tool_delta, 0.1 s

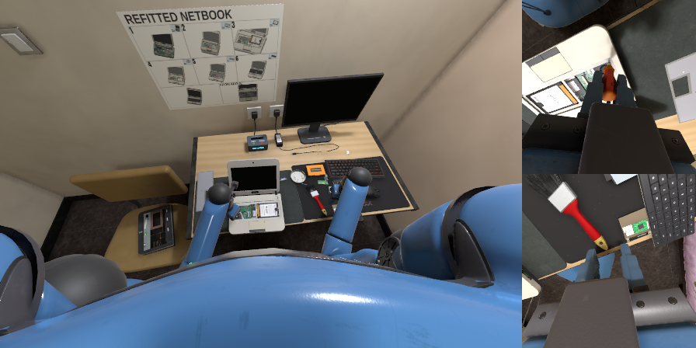R 336 759 289, -1 100 -1, 99 1 -10, 32. L -133 751 225, 0 100 0, -86 0 51, 20. Base. Head -5 60. Camera 1614, 0 87 50, 100 0 0

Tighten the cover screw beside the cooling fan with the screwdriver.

R500500500 L500500503500500500480 B500500500
